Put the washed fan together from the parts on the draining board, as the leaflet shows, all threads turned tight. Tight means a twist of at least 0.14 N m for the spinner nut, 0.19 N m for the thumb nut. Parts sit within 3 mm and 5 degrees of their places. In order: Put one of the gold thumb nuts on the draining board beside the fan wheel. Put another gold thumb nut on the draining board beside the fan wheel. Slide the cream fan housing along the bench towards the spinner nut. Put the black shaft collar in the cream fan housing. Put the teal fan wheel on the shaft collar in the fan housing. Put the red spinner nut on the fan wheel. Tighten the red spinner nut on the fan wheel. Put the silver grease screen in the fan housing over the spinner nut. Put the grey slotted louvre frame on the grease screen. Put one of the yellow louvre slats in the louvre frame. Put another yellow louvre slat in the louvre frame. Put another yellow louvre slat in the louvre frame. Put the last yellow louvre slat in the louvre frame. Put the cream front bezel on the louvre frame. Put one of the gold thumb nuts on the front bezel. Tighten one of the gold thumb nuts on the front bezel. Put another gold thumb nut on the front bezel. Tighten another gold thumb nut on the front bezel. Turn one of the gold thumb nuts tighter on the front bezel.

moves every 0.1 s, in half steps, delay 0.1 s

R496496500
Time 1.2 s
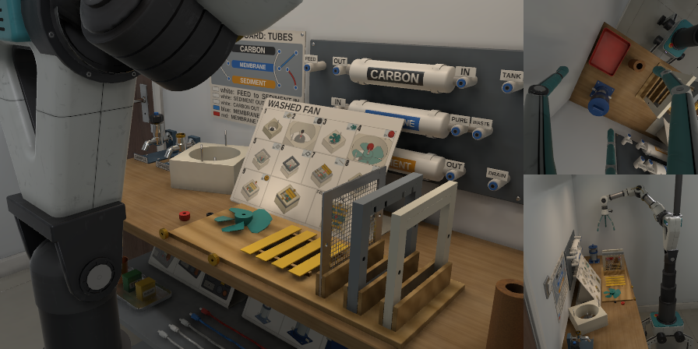C519 R622541407500600500428500570175t500404700i583548700m417548700e558451346

R485496505t500506500i495497500m505497500
R471498513t500512500i490494500m510494500
R441498528504498500500t500512500i490494500m510494500
R407498543508496503500t500511500i491495500m509495500
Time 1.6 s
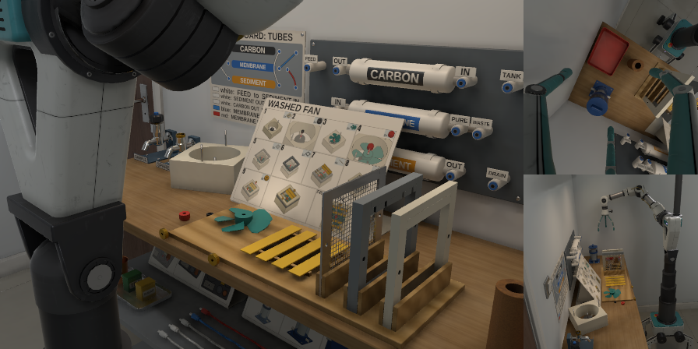C519 R620541409500600500428500570160t500414700i575543700m425543700e557450346

R380498553514496505500t500511500i490495500m510495500
R364496557519498508500t500511500i491495500m509495500
R358498561521500508500t500511500i491495500m509495500
R355502564519500508500t500511500i491494500m509494500e487500465
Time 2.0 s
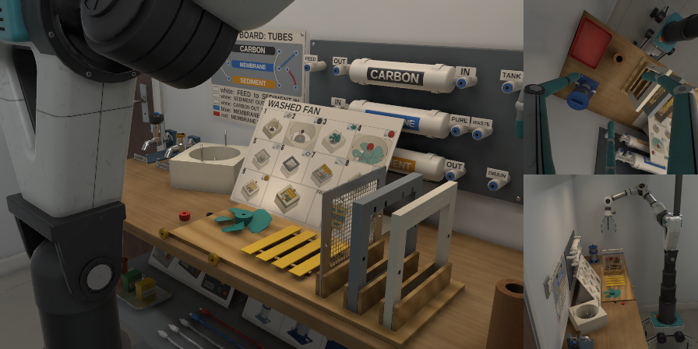C519 R601541418497600508427493568132t500428700i563537700m437537700e554447341

R358508573510502505500t500511500i491494500m509494500e490486503
R363512583498502502500t500510500i490494500m510494500e498478544
R373516588486502497500t500505500e509482575
R383518587480502494500t500520498i475486498m525486498e519496592
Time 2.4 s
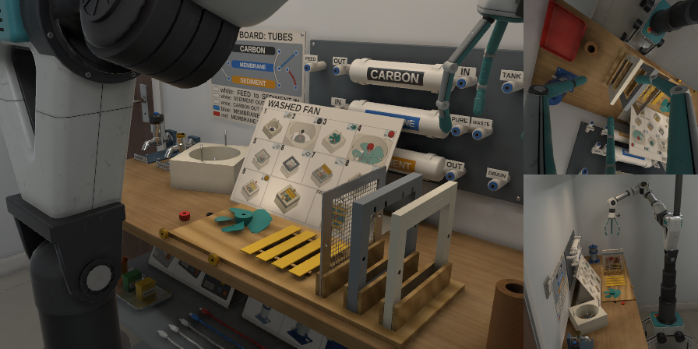C519 R578542431496599512428489569104t500442700i551529700m449529700e551443340

R403516571480500494500t500501500i498499500m502499500e522510585
R429510553484500494500i505503500m495503500e522516566
R455504532e516516538
R477500514e513512515
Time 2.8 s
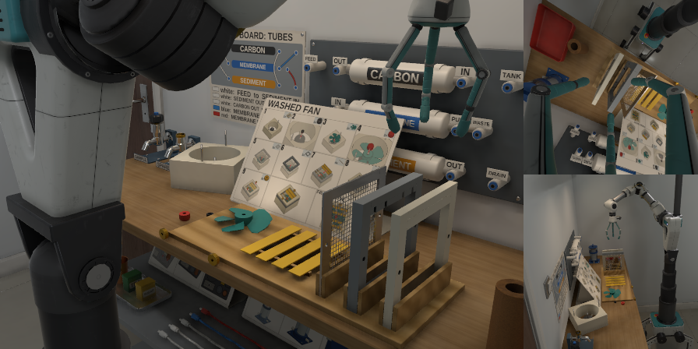C519 R563545442500600501428499570096t500445700i547527700m453527700e553442356

Re508510501
R494498499500500500500
R496498500
hold
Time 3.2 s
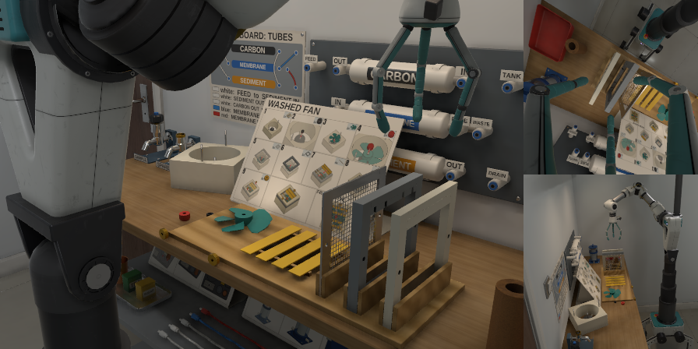C519 R561545443500600500428500570100t500444700i549528700m451528700e554443358

hold
hold
R496496500
R494494499
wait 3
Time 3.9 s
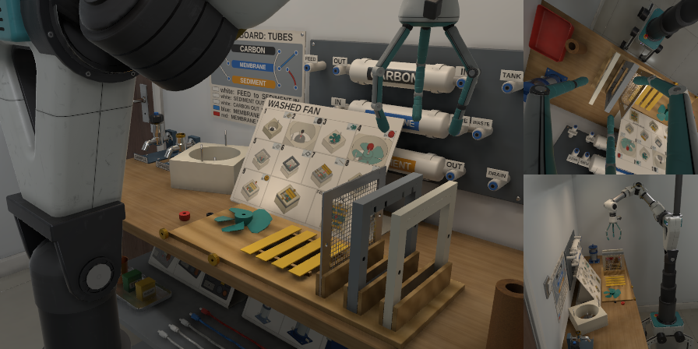C519 R561545443500600500428500570100t500444700i549528700m451528700e554443358

hold
B500501501
B501507503
B503515505
B504523508
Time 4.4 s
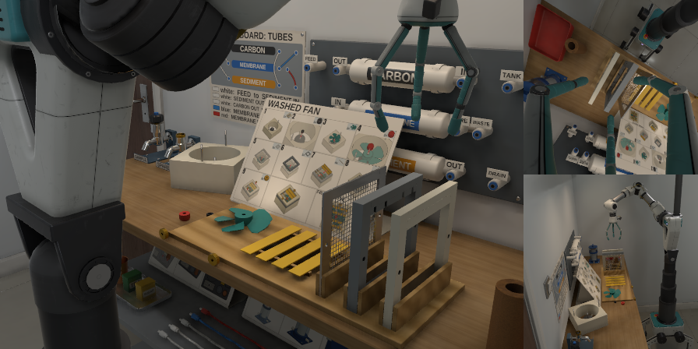C519 R561545443500600500428500569100t500444700i549528700m451528700e554443360

B505531512
B506539515
B507546518
B508551520
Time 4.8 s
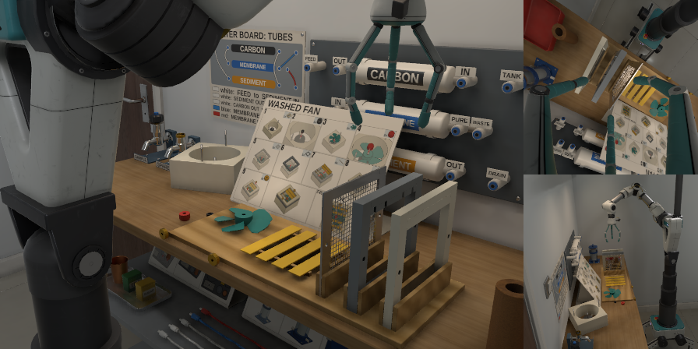C519 R551545458500600500426500567100t500444700i549528700m451528700e546442376

B509556522
B509561524
B509565526
B510567527
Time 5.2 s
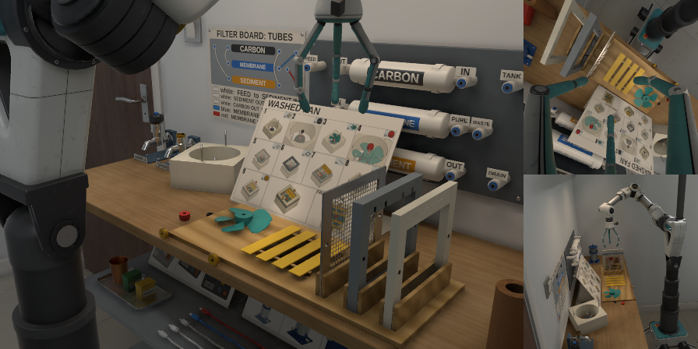C519 R531545485500600500421500562100t500444700i549528700m451528700e533442402

B510569527
B510570527
B510570527
B511569527
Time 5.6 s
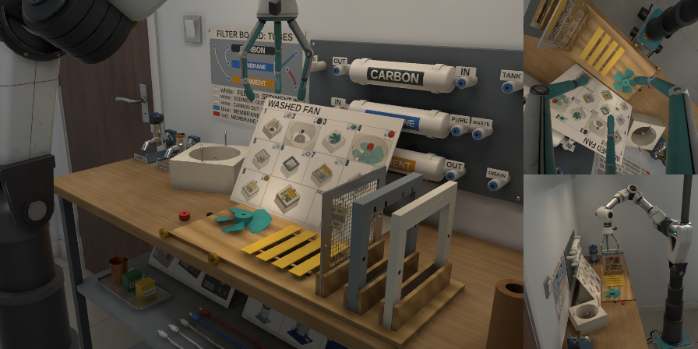C519 R505545516500600500417500555100t500444700i549528700m451528700e513443433

R498498498 B510567527
B509563525
B509559523
B509554521
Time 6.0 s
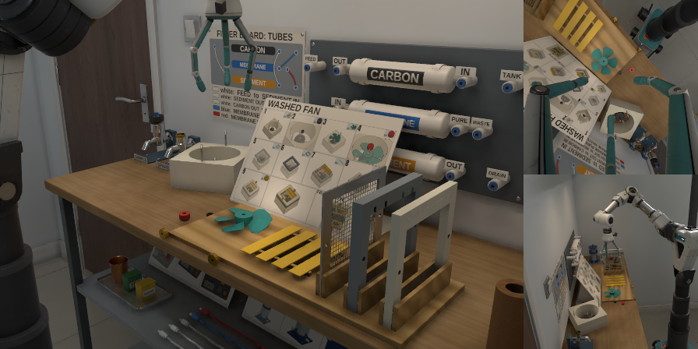C519 R476545544500600500412500548100t500444700i549528700m451528700e492443461

B507549519
B506543517
B506536514
B505527511
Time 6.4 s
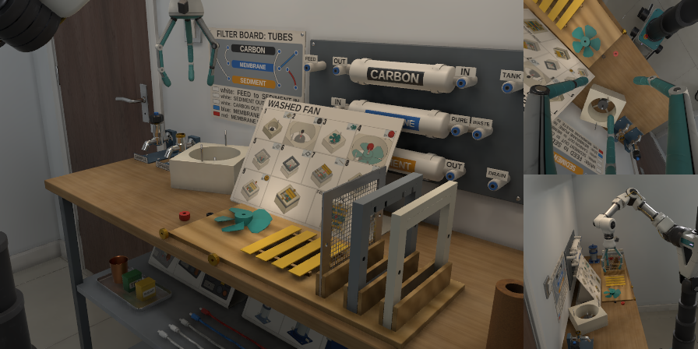C519 R454545564500600500410500543100t500444700i549528700m451528700e475443481

B503519508
B502512505
hold
hold
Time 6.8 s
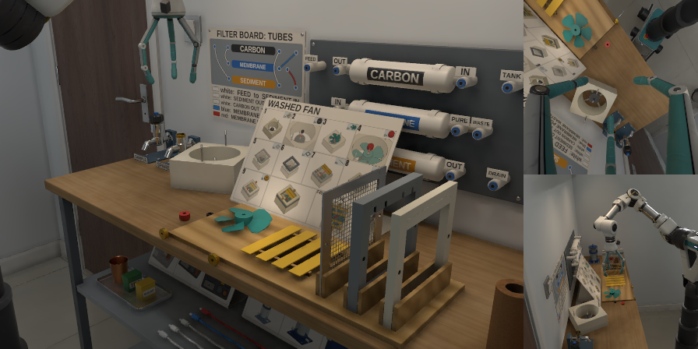C519 R444545572500600500409500541100t500444700i549528700m451528700e468443489

hold
hold
hold
hold
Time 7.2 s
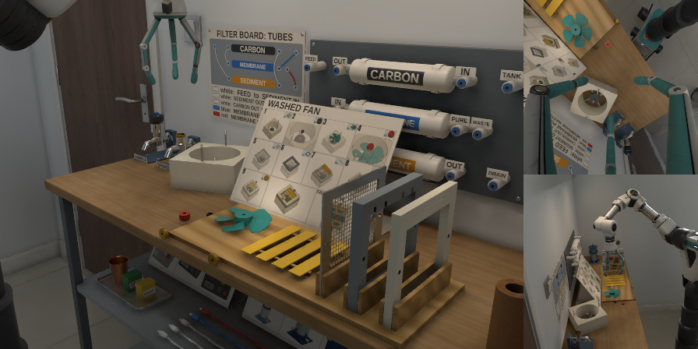C519 R445545571500600500409500541100t500444700i549528700m451528700e468443489

hold
hold
hold
hold
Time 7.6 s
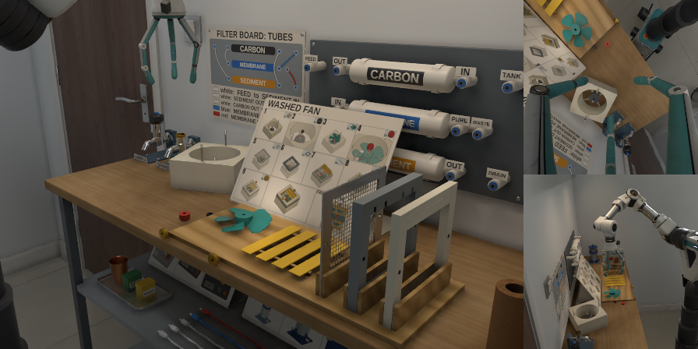C519 R444545571500600500409500541100t500444700i549528700m451528700e467443490

R503506488500488498500t500503500i497498500m503498500e519522490
R510518477498474498500t500509500i492495500m508495500e534538479
R523536454498452496500t500512500i490494500m510494500e546552462
R534550437497432494500t500512500i490494500m510494500e549554450
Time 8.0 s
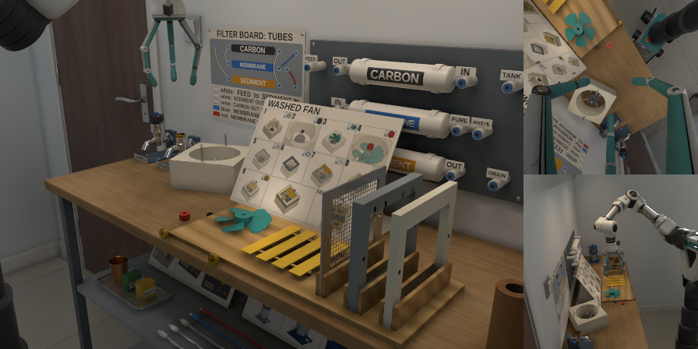C519 R446547569501600500405501533087t500450700i544525700m456525700e469445489

R540562421495416491500t500512500i489494500m511494500e548556440
R542568414493406489500t500512500i489494500m511494500e545558434
R541572412491402489500t500512500i489494500m511494500
R539574413491402489500t500513500i489494500m511494500
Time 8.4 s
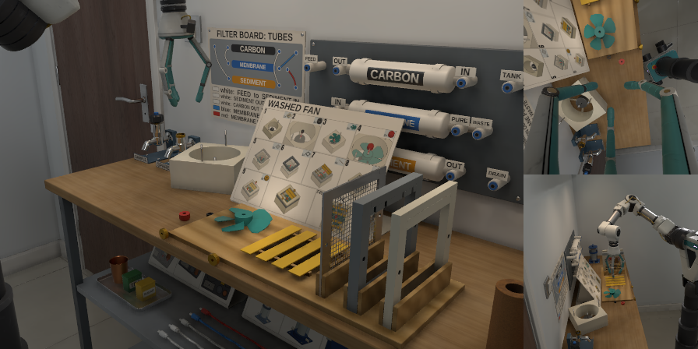C519 R453558556506600499401506485056t500466700i530517700m470517700e477454480

R536572415487402491500t500512500i489494500m511494500
R532572417485402490500t500505499i494497499m506497499
R530570419483402490500t500517494i479488492m521488492
R526568420483402490500t500502500i498498500m502498500e524564436
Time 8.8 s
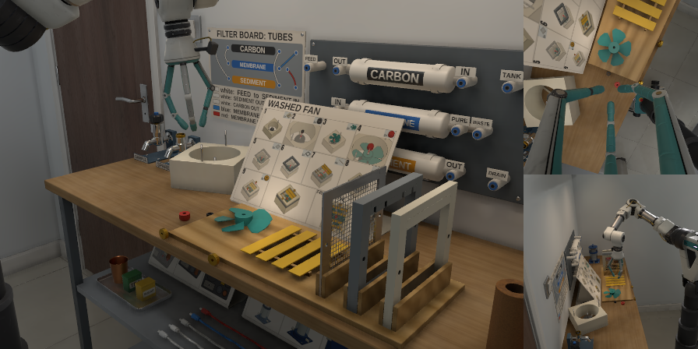C519 R460570542512599497426507433029t500479699i518511699m482511699e482463470

R524564422483402492500t500509498i489493497m511493497e521564432
R521562424481402492500t500493503i508505504m492505504
R521558428480402494500
R517554429478402494500i508505503m492505503
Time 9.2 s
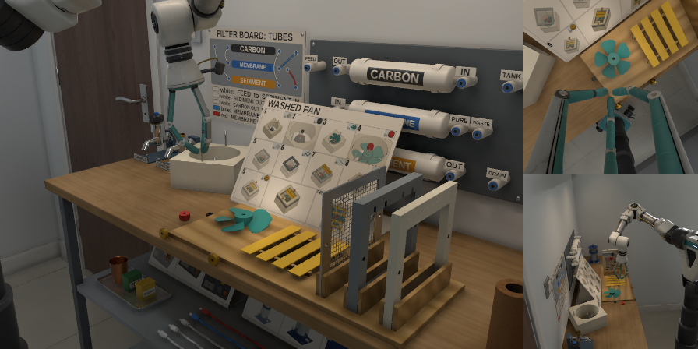C519 R466582529519598496474501403015t500485698i512507698m488507698e485472460

R515548431478402494500
R515544433478402494500
R512540439478402496500e493538427
R510538441478402496500e484488454
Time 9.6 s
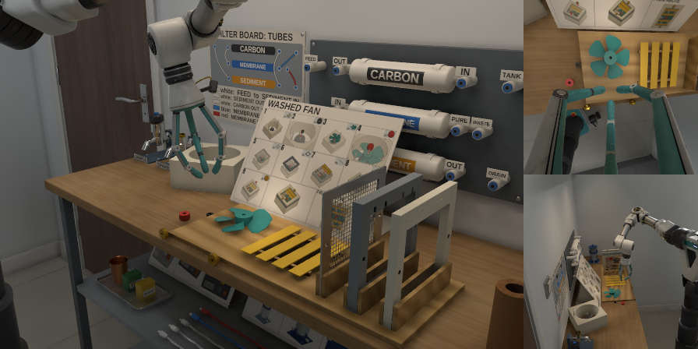C519 R470590517524597497530489405025t500481699i516510700m484510700e486481448

R508534442478402498500e478438480
R508532442478402498500e474410498
R508526442480402498500
R508524442482402498500
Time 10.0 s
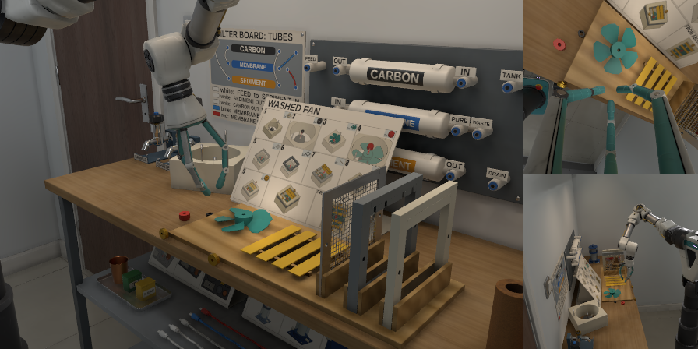C519 R472596508527596499576479439025t500481699i517510700m483510700e483476443

R507522444484402498500
R507522444484400500500
R507520444486400501500e467420531
R507520444488400499500e470426539
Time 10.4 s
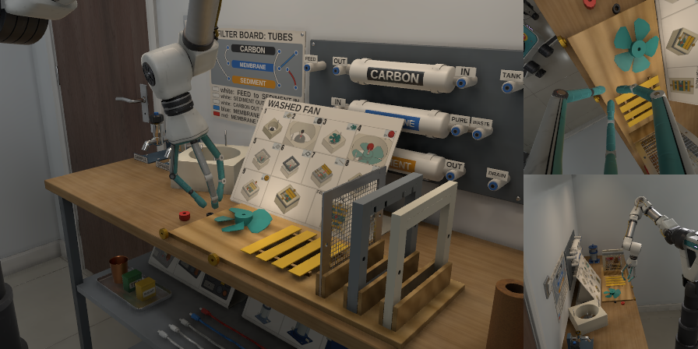C519 R474601499526596506596475493025t500481699i517510700m483510700e478462445

R505518444492400497500
R503520444492402497500
R503520444494406497500
R501524448496414498500e494494495
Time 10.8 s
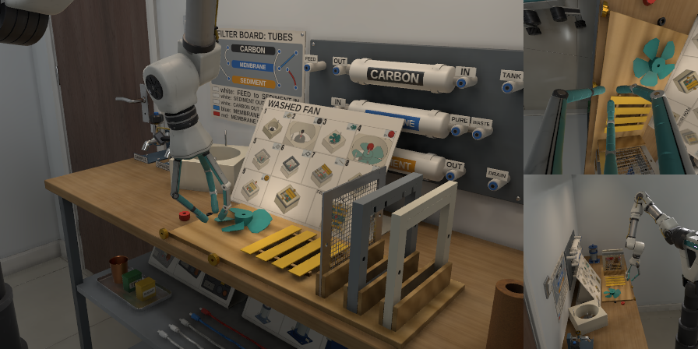C519 R475604491521597515584474548025t500481699i517510700m483510700e473451450

R498530456496432498500e505518470
R495538467498452498500e514540455
R492544477500474498500e519554452
R491546485500488498500e521562454
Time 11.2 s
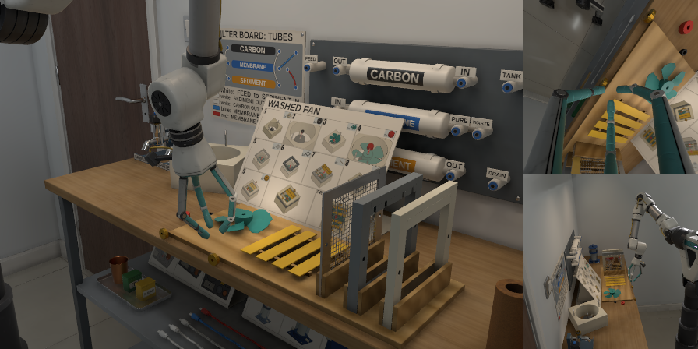C519 R475610484516597521560474576025t500481699i517510700m483510700e473452446

R491538491e517554466
R492526495e512540475
R494514497
hold
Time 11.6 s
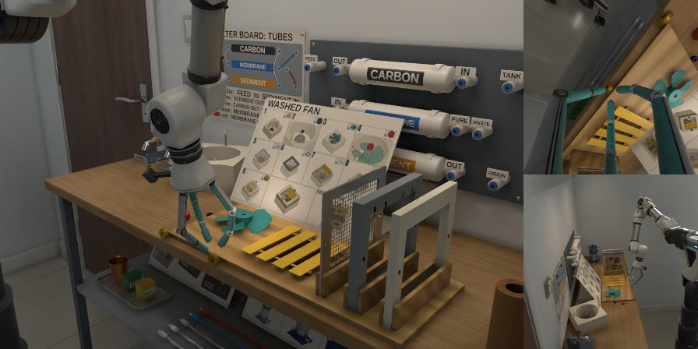C519 R474616482515596521557474578025t500481699i517510700m483510700e476461440

hold
R496498500
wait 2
R498504502
R500510504
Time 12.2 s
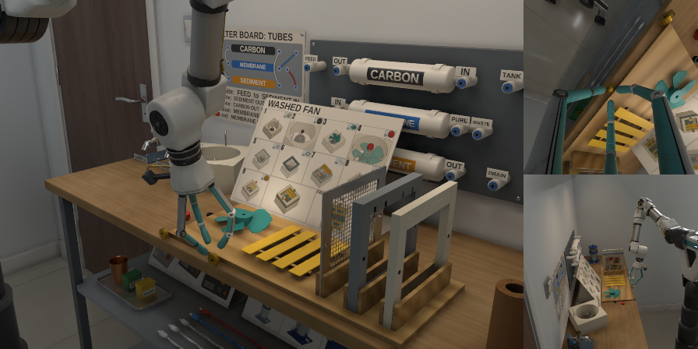C519 R474617482516597521557474578025t500481699i517510700m483510700e476462439

R502520504
R503524506
R503524506
R501522506
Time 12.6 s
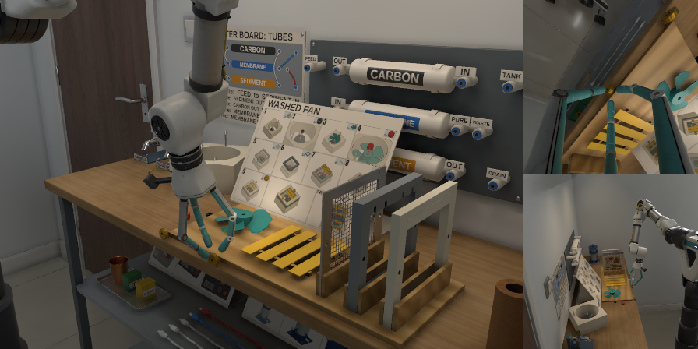C519 R474620483516597521557474578025t500481699i517510700m483510700e478466438

R500516504
R500512502
hold
R498502500
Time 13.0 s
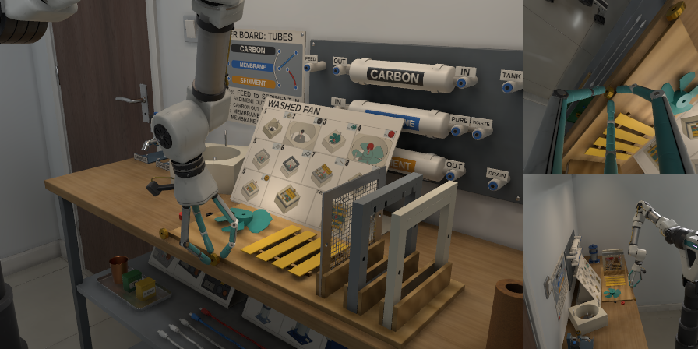C519 R475623484515597521557474578025t500481699i517510700m483510700e479470438

hold
Rt500503500i497498500m503498500
Rt500505500i496497500m504497500
Rt500505500i495497500m505497500
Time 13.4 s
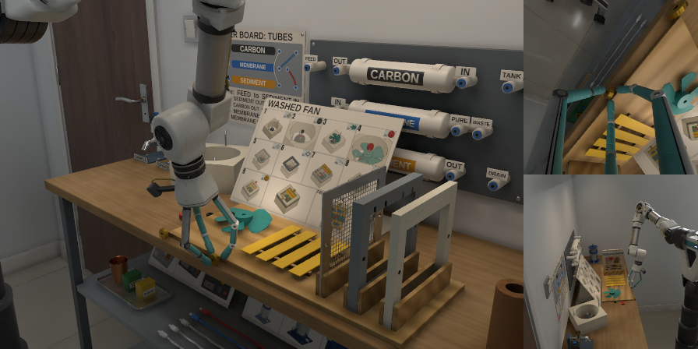C519 R475624484516597521557474578024t500482699i516509700m484509700e479471438

Rt500505500i495497500m505497500
Rt500505500i495497500m505497500
Rt500500499i499499500m501499500
Rt500504498i495496497m505496497
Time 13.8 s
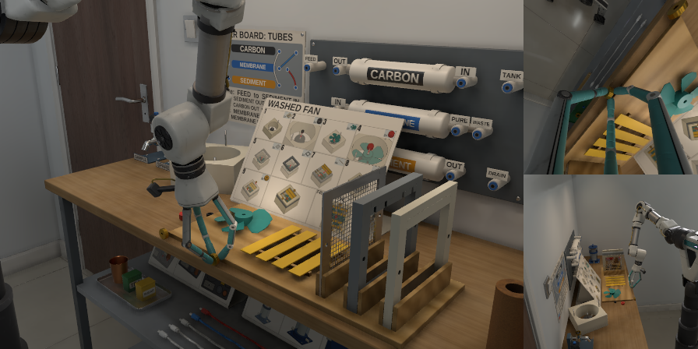C519 R475624484516597521557474578013t500487700i511507700m489507700e479471438

Rt500507497i491494496m509494496
Rt500508498i492495497
Rm507496498
Ri494495497m506495497
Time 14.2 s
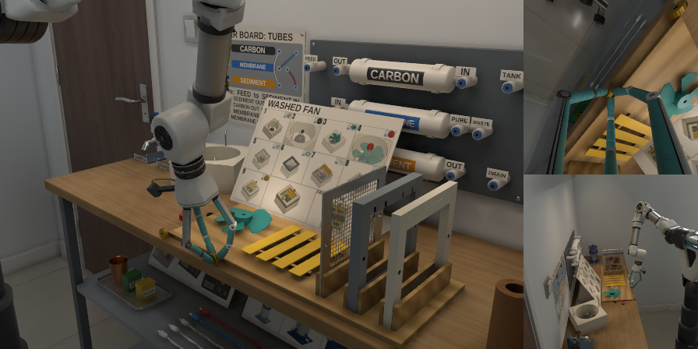C519 R475624484516597521557474578010t500487699i509506699m491506699e479471438

hold
Ri494494497
hold
hold
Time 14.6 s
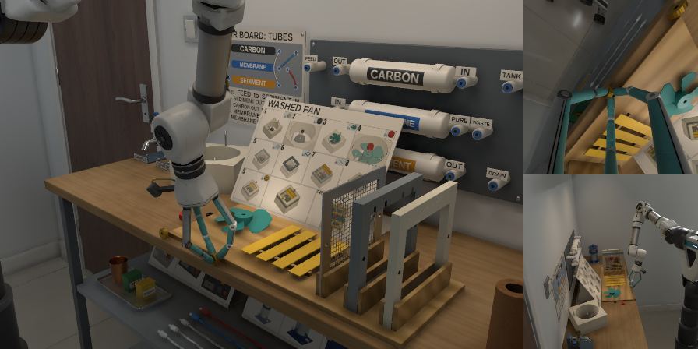C519 R475624484516597521557474578010t500487699i509506699m491506699e479471438

R496488500
R496478502
R495470510498500500500i495494498m505494498
R496468520496500502500
